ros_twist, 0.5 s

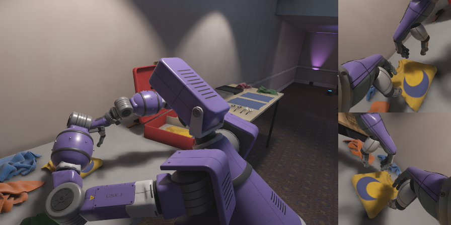R 652 -45 112, 16 4 -99, 87 48 15, 40, tips 15 20 124, 21 75 125, 4 74 125, -12 75 122. L 652 65 112, 16 -3 -99, -87 46 -15, 40, tips 15 -19 124, 21 -74 125, 4 -75 126, -12 -75 122. Base. Camera -53 686 604, 40 -86 -31, -89 -45 9

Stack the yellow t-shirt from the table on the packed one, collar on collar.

right_twist: {linear: {x: -0.091, y: 0.011, z: -0.025}, angular: {x: 0.30, y: -0.51, z: -0.22}}
right_gripper: {position: 0.042}
right_thumb: {thumb_x: 0.000, thumb_y: 0.000, thumb_z: 0.000}
right_index: {index_x: 0.000, index_y: 0.000, index_z: 0.000}
right_middle: {middle_x: 0.000, middle_y: 0.000, middle_z: 0.000}
right_ring: {ring_x: 0.000, ring_y: 0.000, ring_z: 0.000}
left_twist: {linear: {x: -0.092, y: 0.005, z: -0.024}, angular: {x: -0.30, y: -0.53, z: 0.21}}
left_gripper: {position: 0.042}
left_thumb: {thumb_x: 0.000, thumb_y: 0.000, thumb_z: 0.000}
left_index: {index_x: 0.000, index_y: 0.000, index_z: 0.000}
left_middle: {middle_x: 0.000, middle_y: 0.000, middle_z: 0.000}
left_ring: {ring_x: 0.000, ring_y: 0.000, ring_z: 0.000}
cmd_vel: {linear: {x: 0.000, y: 0.000}, angular: {z: 0.000}}
